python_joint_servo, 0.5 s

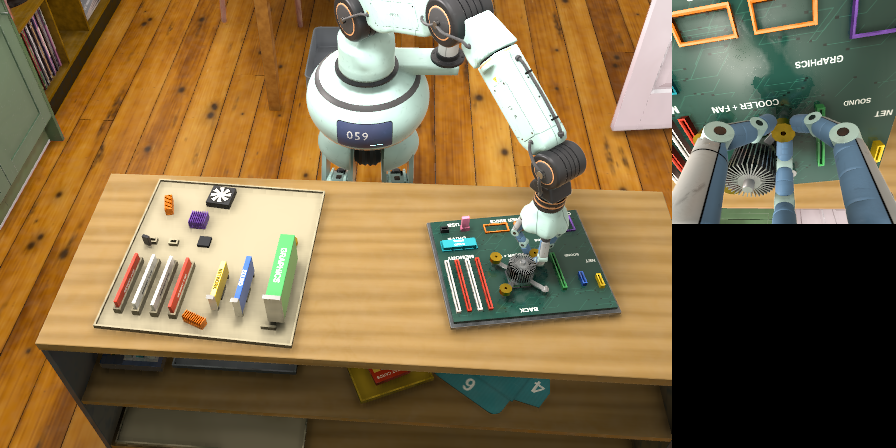R joints -36 56 65 -3 55 -24, 517 386 51, 0 1 -100, 48 88 1, 18, tips 0 -17 146, 14 8 146, -15 10 146. Torso joints 320. Base. Camera 1474 85 1176, -67 -9 -74, -8 100 -4
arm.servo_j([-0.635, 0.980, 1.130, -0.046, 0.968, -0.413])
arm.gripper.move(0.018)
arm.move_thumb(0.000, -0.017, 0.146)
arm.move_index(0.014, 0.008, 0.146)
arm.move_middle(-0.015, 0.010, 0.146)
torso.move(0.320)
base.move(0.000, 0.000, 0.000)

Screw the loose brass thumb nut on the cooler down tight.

arm.servo_j([-0.634, 0.981, 1.127, -0.044, 0.972, -0.828])
arm.gripper.move(0.024)
arm.move_thumb(0.000, -0.022, 0.146)
arm.move_index(0.017, 0.010, 0.146)
arm.move_middle(-0.019, 0.011, 0.147)
